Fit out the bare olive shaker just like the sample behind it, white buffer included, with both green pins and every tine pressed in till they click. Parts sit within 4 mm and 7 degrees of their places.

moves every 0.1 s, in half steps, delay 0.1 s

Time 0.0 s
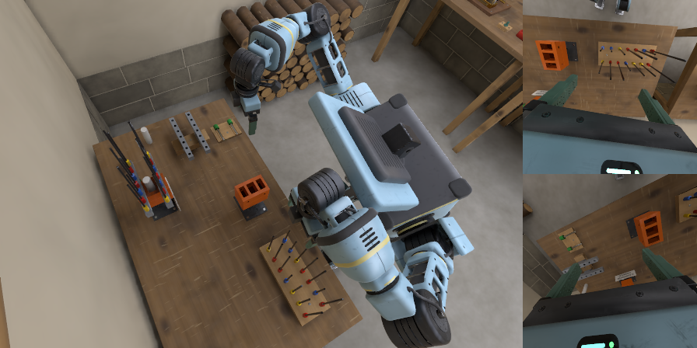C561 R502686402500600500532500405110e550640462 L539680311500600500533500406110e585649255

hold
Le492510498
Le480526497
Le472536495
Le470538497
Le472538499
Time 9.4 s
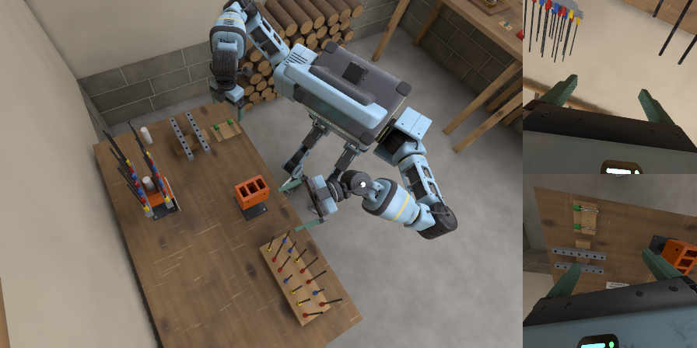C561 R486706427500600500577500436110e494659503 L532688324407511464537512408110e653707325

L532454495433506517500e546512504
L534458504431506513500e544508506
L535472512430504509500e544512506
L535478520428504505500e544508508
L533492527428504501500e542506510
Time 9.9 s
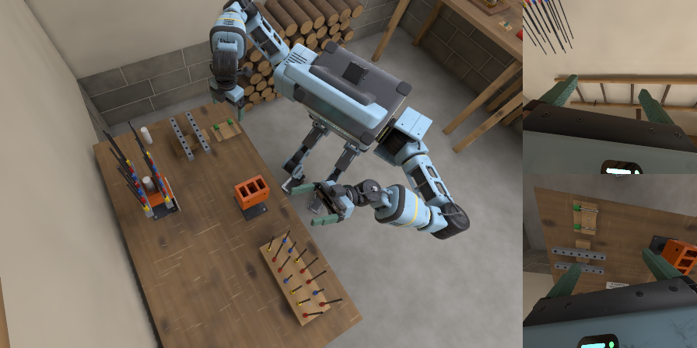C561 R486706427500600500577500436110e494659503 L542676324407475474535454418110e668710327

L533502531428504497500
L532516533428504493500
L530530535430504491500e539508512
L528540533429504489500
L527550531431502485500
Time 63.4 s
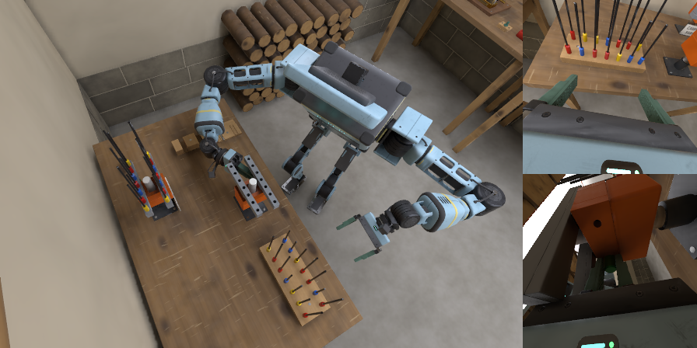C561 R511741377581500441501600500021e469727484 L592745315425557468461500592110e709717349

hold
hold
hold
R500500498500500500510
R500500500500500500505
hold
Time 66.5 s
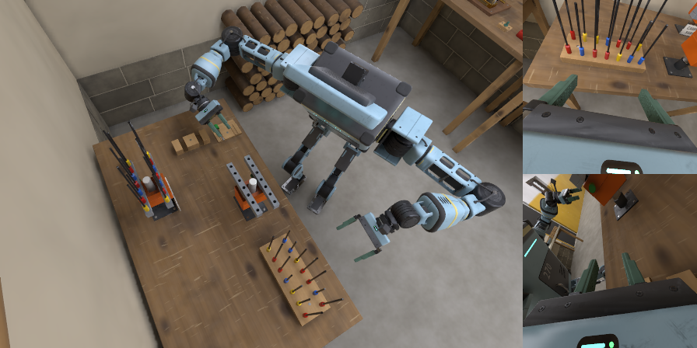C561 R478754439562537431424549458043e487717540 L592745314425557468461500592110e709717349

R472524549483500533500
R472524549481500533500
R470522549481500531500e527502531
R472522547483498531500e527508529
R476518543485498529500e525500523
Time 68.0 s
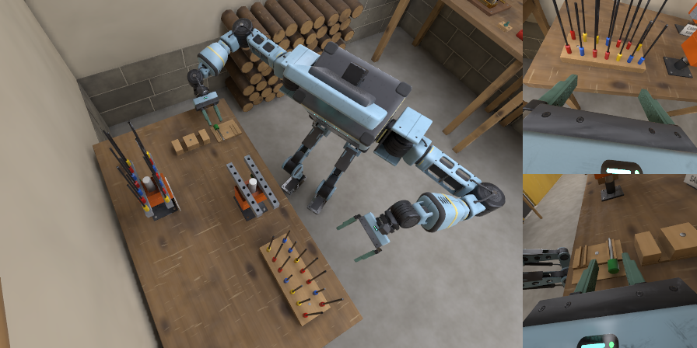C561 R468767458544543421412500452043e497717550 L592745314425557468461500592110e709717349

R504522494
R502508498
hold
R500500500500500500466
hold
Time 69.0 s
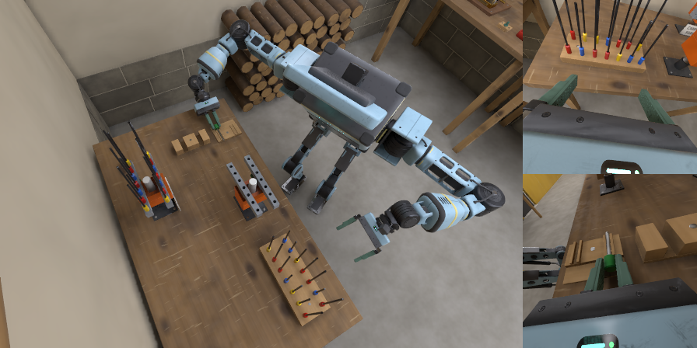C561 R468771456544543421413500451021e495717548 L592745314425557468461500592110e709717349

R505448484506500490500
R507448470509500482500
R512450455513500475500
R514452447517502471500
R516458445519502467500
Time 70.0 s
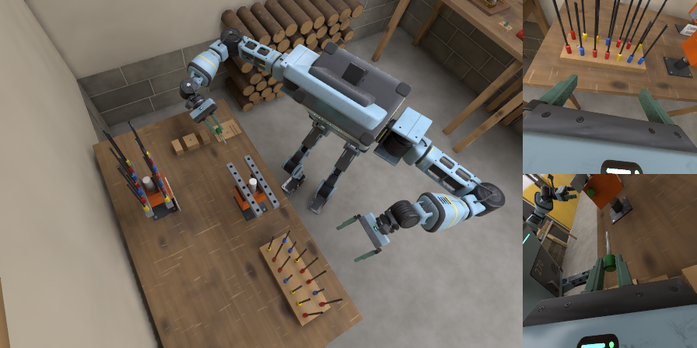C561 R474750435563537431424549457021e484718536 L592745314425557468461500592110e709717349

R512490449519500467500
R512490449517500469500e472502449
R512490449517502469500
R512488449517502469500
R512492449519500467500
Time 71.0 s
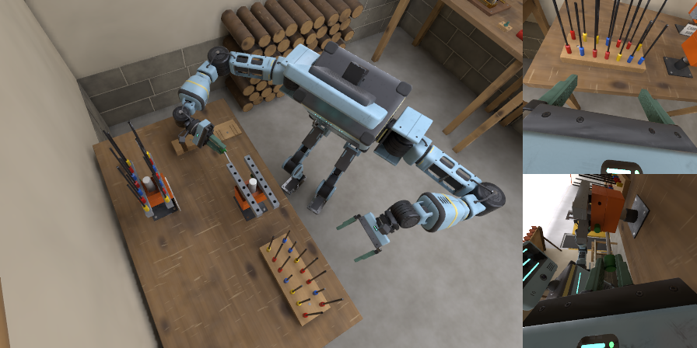C561 R480744406579514441472595484021e471723506 L592745314425557468461500592110e709717349

R510490450517502469500
R510490450517502469500e492502448
R512488449515500471500e496502454
R514490451513500477500e496506454
R518496455507500486500
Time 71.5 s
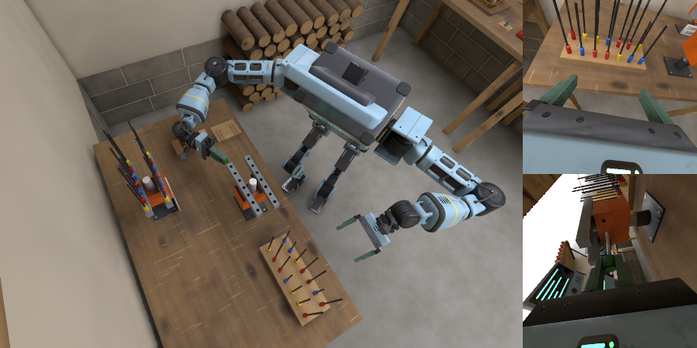C561 R483741393581501442498600499021e469725493 L592745314425557468461500592110e709717349

R518498461
R513498475
R504500492500502500500
hold
hold
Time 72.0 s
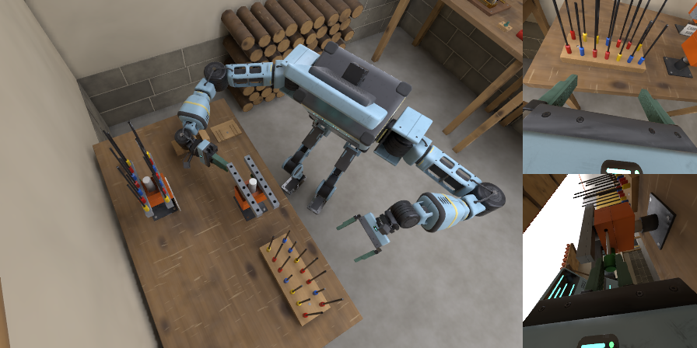C561 R486741387581499441500600500021e469725489 L592745314425557468461500592110e709717349

R502500496
R506500492500500498500
R508500490
R507500488
R509498486
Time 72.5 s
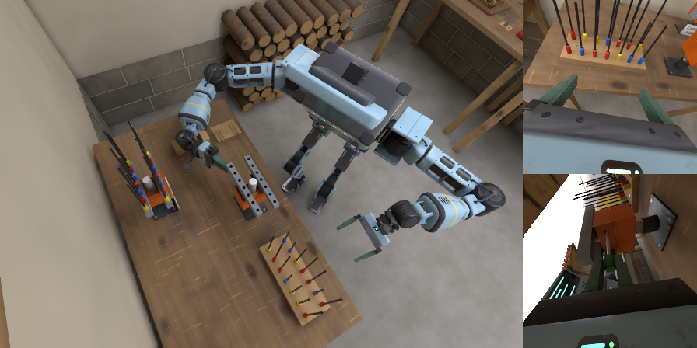C561 R487741385581499441501600500021e469726488 L592745314425557468461500592110e709717349

R509500486
R505502488
hold
hold
hold
R506500492
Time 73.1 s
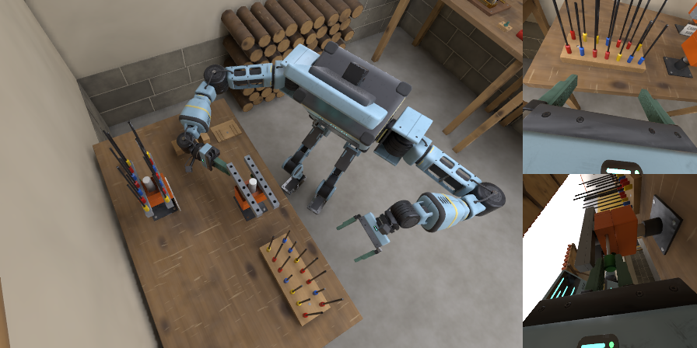C561 R488741383581498441501600499021e469726485 L592745314425557468461500592110e709717349

R511500481
R515500471
R517500467
R518500465
R522500463
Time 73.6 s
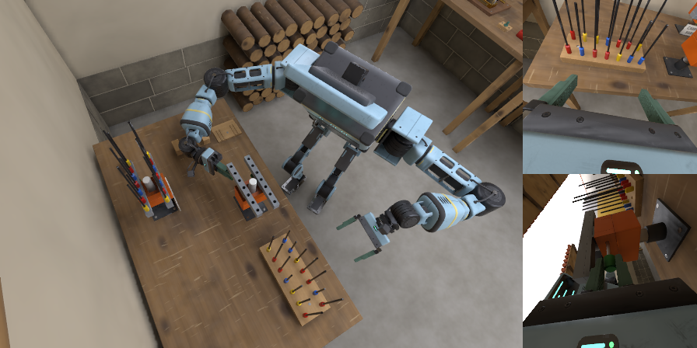C561 R491741377581499442501600499021e470727481 L592745315425557468461500592110e709717349

R522500463
R522498461e503496470
R521498467e503494472
R519498471
R515500475
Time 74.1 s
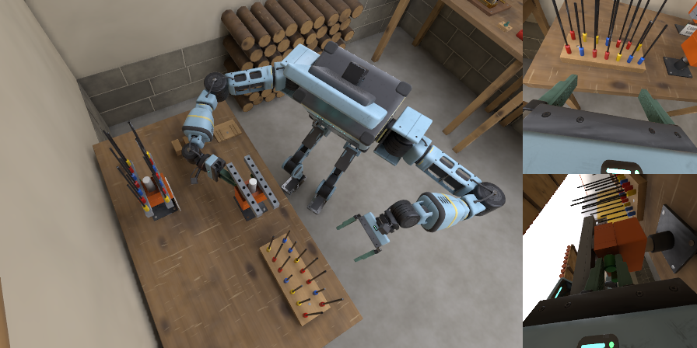C561 R495741369581499442501600500021e471727474 L592744315425557468461500592110e709716349

R513500477
R511500481
R511500483
R506500492
R502500500
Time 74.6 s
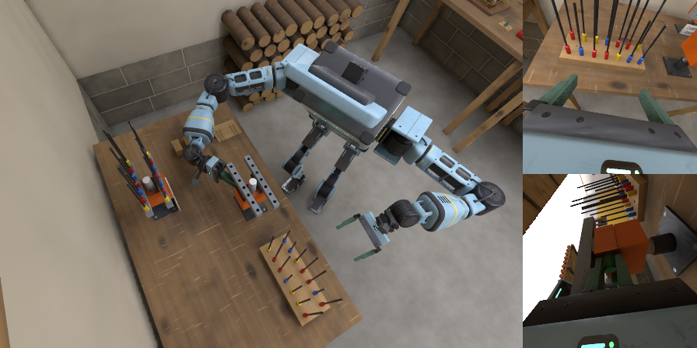C561 R495741369581499442501600500021e471727473 L592744315425557468461500592110e709717349

R502500500
hold
hold
R500500500
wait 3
R500500500500500500510 L484508493500500500489
R498500502500500500505 L465516484500500500469
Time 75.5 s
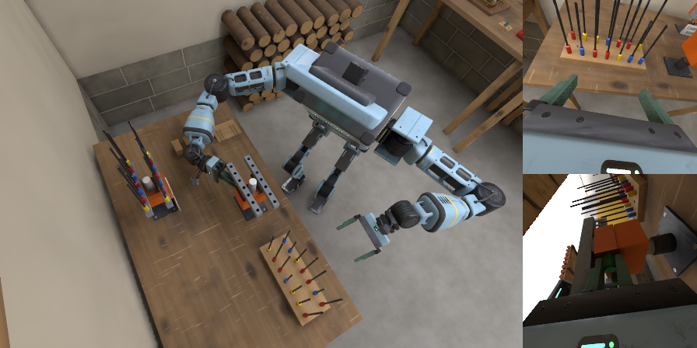C561 R495741369581499442501600500021e471727474 L592745314425557468461500592110e709717349

R493500514 L449526472
R485500529 L438532465500500500460
R478500539 L430536461
R472502545 L428538459500500500470
R467502560 L432536461
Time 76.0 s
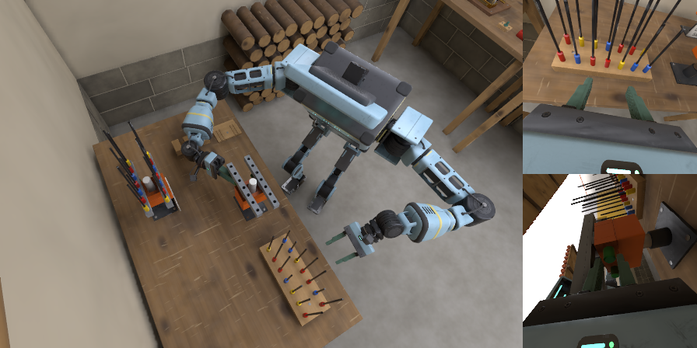C561 R493741374581499441501600500026e470727478 L578752307425557468461500592056e696719338

R461498574500500500504 L438534465500500500486e439512469
R462490584 L451526472e449506476
R466484588500498500510 L467516479
R470476589 L484508491
R474470589500500500516e507476570
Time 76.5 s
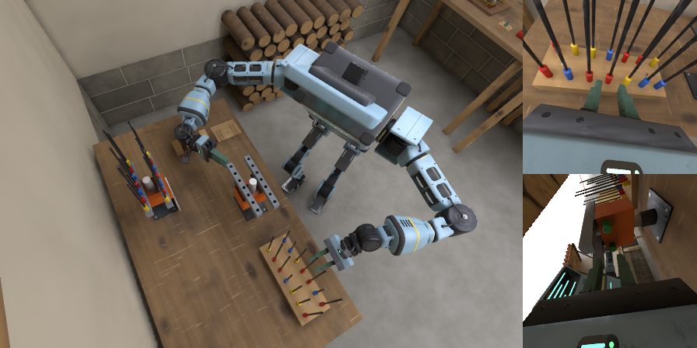C561 R483739397581499441501600500026e470724499 L563760298425557468461500592029e680722330

R476470587500500500500 L500500500
R480470581500498500509
R483478565
R488484545
R495492522500500500500
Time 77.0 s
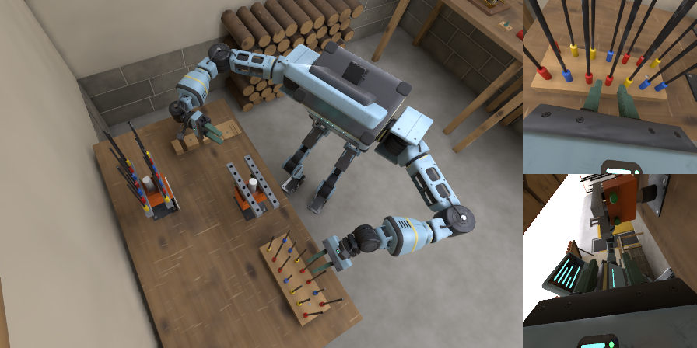C561 R477732417581499441501600500044e473720514 L563760298424557468461500592029e680722330

hold
hold
hold
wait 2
R500500498 L502500498
hold
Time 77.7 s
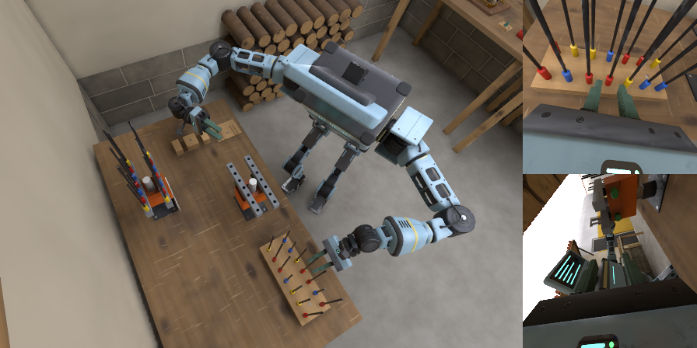C561 R477731419581499441501600500044e473720515 L563760298424557468461500592029e680722330

hold
hold
L482514493
L463528486500500500497
L457534484
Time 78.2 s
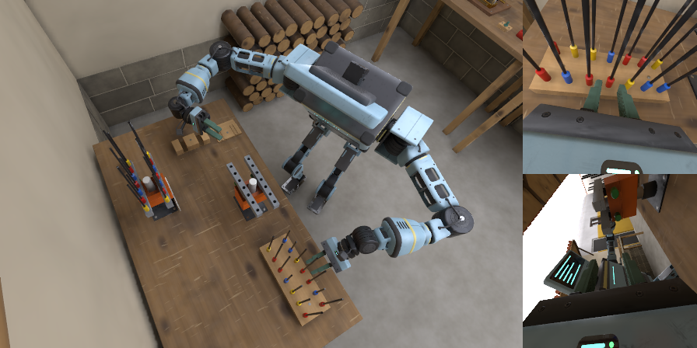C561 R477731419581499441501600500044e473720514 L561762297424557468461500592029e679723330

L463530484500498502500
L478516491
hold
L500500500
L502500500500500500475
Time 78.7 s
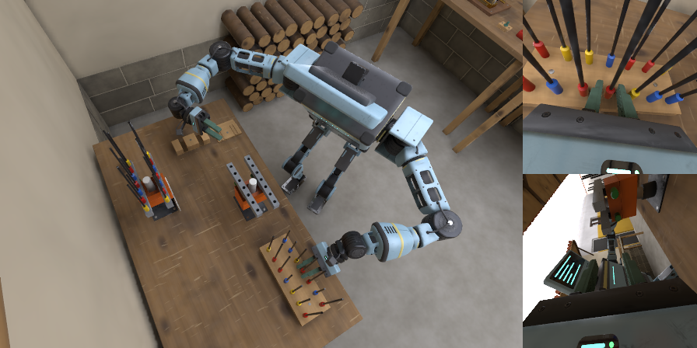C561 R477731419581499441501600500044e473720514 L554767294424557468460500592026e671726327

L500500500
hold
hold
L500496500
L500478500
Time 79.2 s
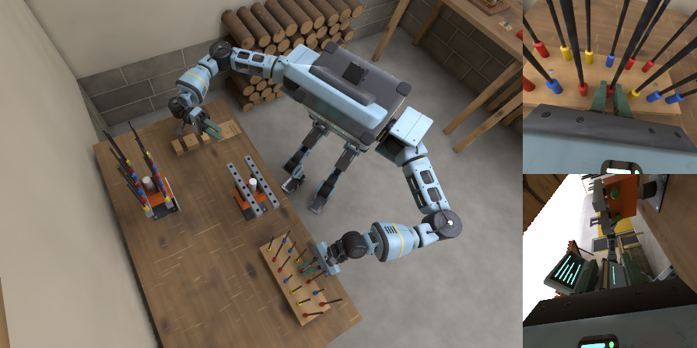C561 R477731419581499441501600500044e473720514 L554766294424557468460500592014e671726327

L504458502
L522448509e526472505
L541448520
L534442539
L512436553500502500500
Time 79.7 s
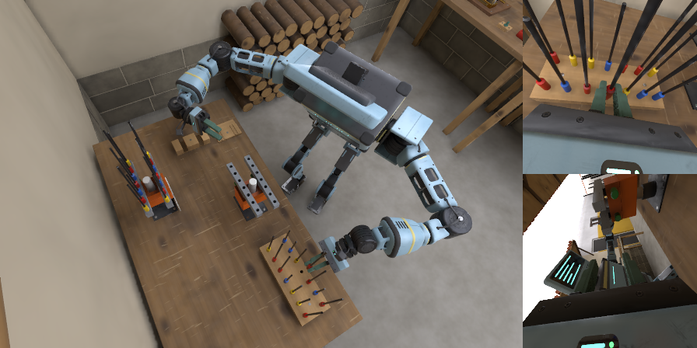C561 R477731419581499441501600500044e473720514 L560755297424557467460500592014e676721329

L485430567500504498500
L467432574500504498500e471474489
L457432576500504500500e455472486
L457432576500504500500e451470486
Re500494498 L457432576500504500500e445468486
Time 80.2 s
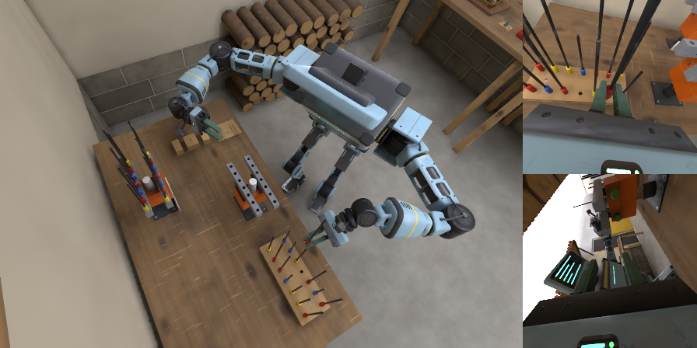C561 R477731419581499441501600500044e473721514 L554737316424557470463500593014e674715328

L457432576500504500500e440462491
L453434574500504500500e432458493
L447442572500504500500e424460493
L433452567e414466498
L421464562500504500500e402468504
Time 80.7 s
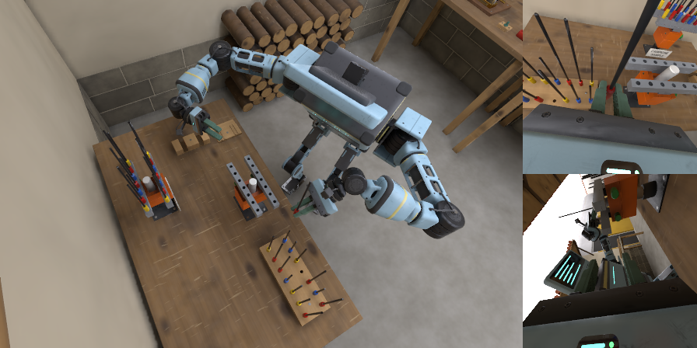C561 R477731419581499441501600500044e473720514 L539719338423557472466500594014e652704325

L408476556e392476511
L404486550500502500500e395480517
L402492548500502500500e395484525
L402490546500504502500e401486530
L404494546e406488536
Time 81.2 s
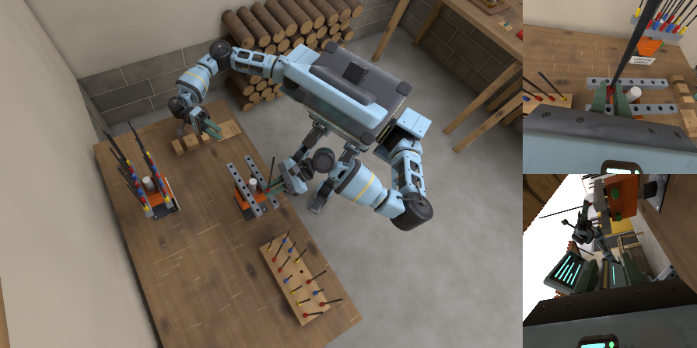C561 R477731419581499441501600500044e473720514 L513715352422558475469500595014e623698331

L412494542500504502500
L439508529
L467524514
L488518505
L498506500500500500500
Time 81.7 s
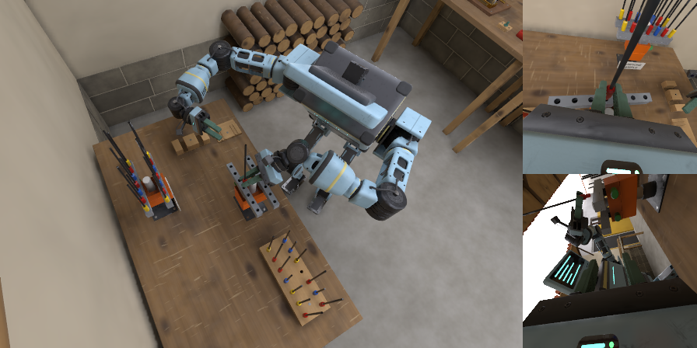C561 R477731419581499441501600500044e473720514 L499717358422557476471500596014e610698337

hold
hold
L498510500
L496518500502500500500
L496522502
L498520502
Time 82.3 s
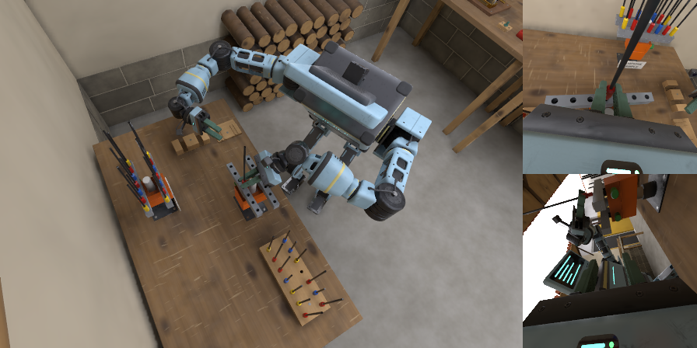C561 R477731419581499441501600500044e473720514 L499719358422557476471499596014e610700337

L500524502
L500528500
L500530500
L502526500
L500530500
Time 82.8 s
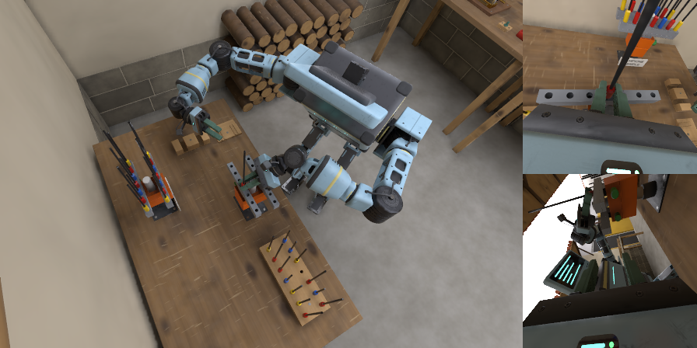C561 R477731419581499441501600499044e473719514 L499724359421556476471499596014e610704336

L498526500
L498516498
L498506498
L498502500
hold
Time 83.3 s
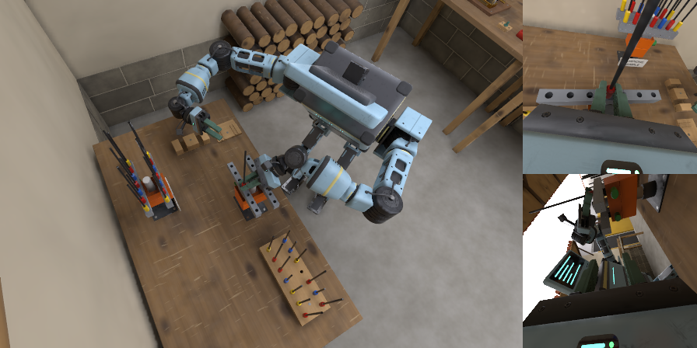C561 R477731419581499441501600500044e473720514 L499724358421556476471499596014e610704336

hold
L500502500502500498510
hold
hold
L500500500500500500500
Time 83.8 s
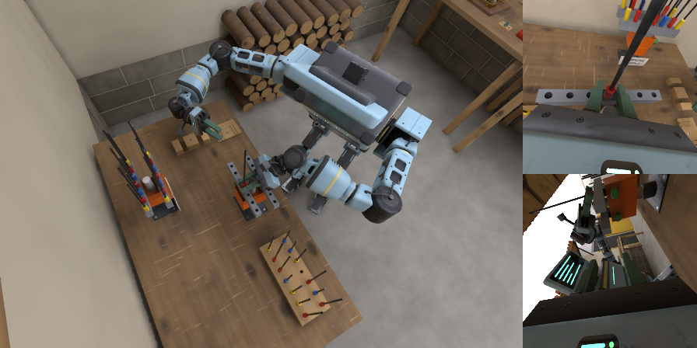C561 R477731419581499441501600500044e473720514 L499725358422558476471499596024e609703336

L510492504
L528478509e522480491
L547464512e534472488
L561460513e541472486
L570468501e555482479
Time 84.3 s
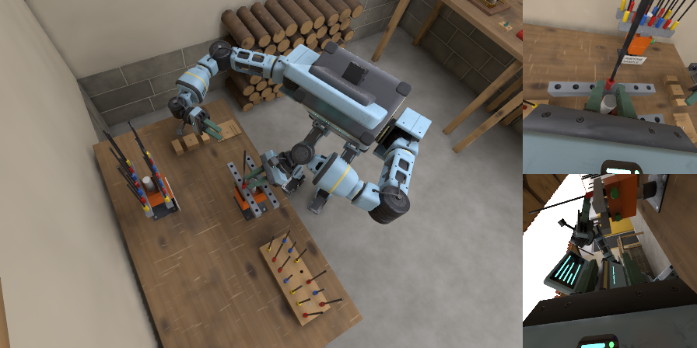C561 R477731419581499441501600499044e473720514 L506719361422558476471499596024e613700335

L581486476500498500500e573496473
L588500456500496500503e591508468
L592510446e601512471
L590518444500498498500
L587524442500496500500
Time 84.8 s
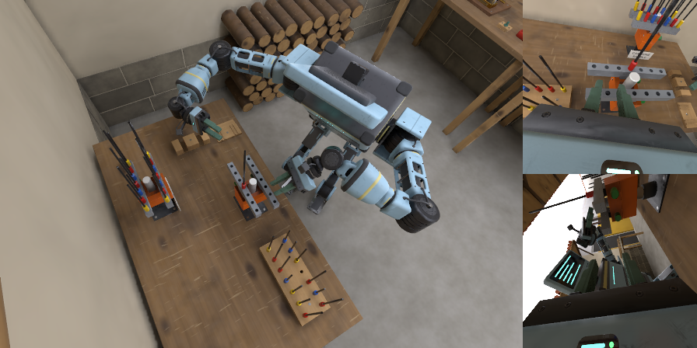C561 R477731419581499441501600499044e473720514 L529717352422557475469499595027e634699328

L579538442500496500500
L569558443500494500500
L554576448e576542501
L534588454500496500500e556546501
L522596457498494500500e538550502
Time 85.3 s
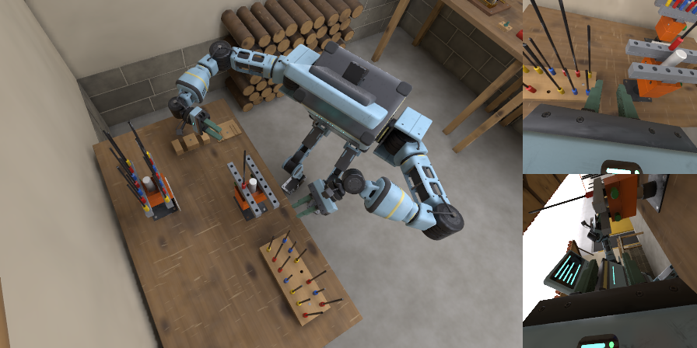C561 R477731419581499441501600500044e473720514 L547734336423557471465499593027e661712325

L518600461498494500500e528550505
L512594463500496500500e522546505
L502588466500496500500e510542504
L489570470
L475548479
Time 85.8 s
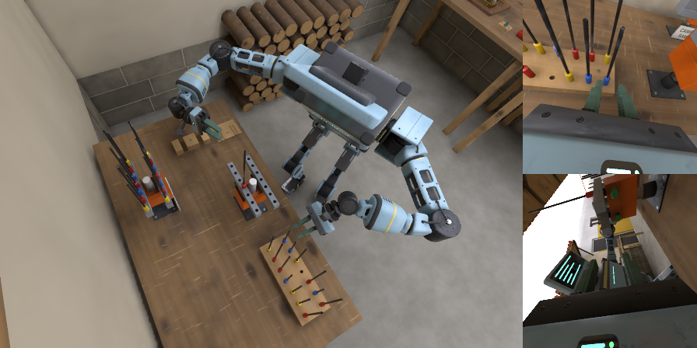C561 R477731419581499441501600499044e473719514 L549758326424557468461500592027e665724326

L475528487
hold
hold
hold
hold
